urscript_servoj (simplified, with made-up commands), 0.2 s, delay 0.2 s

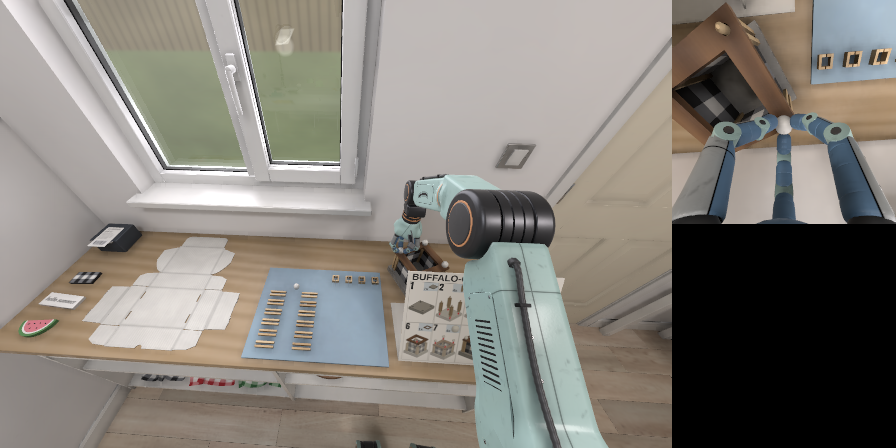R joints 0 48 69 0 56 -56, 614 6 151, 1 1 -100, 56 83 1, 17, tips 0 -17 147, 15 8 147, -14 8 147. Torso joints 284. Base. Camera 54 215 790, 73 5 -69, 6 -100 0
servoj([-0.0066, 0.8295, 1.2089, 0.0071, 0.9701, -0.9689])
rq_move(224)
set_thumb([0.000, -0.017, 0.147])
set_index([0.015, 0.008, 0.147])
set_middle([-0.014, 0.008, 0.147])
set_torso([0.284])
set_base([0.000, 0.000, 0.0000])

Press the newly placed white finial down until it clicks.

servoj([-0.0064, 0.8327, 1.2042, 0.0071, 0.9725, -0.9691])
rq_move(210)
set_thumb([0.000, 0.013, 0.126])
set_index([-0.022, -0.013, 0.114])
set_middle([0.023, -0.014, 0.113])
set_base([0.000, 0.000, -0.0001])
